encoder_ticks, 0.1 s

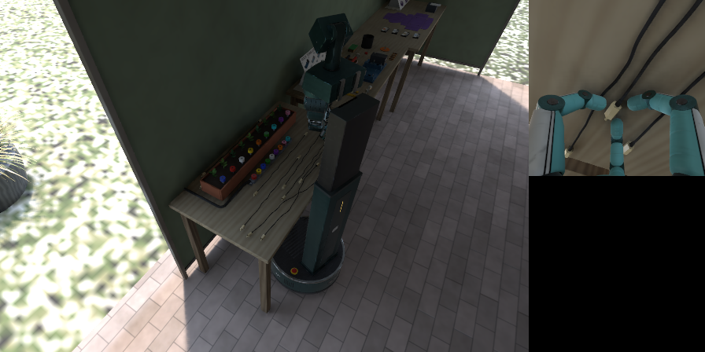R joints 54 31 52 -40 -90 -69, 287 -421 822, 3 -10 -99, 94 33 0, 34, tips 0 -25 137, 22 13 136, -21 12 137. Torso joints 760. Base. Camera -680 911 2154, 53 -43 -73, -63 -77 -1
2668,2398,2640,1593,1019,1263,34,0,-25,137,22,13,136,-21,12,137,760,0,0,2048

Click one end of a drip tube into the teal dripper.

2668,2396,2636,1592,1024,1271,34,0,-26,136,22,13,136,-21,13,137,760,0,0,2048
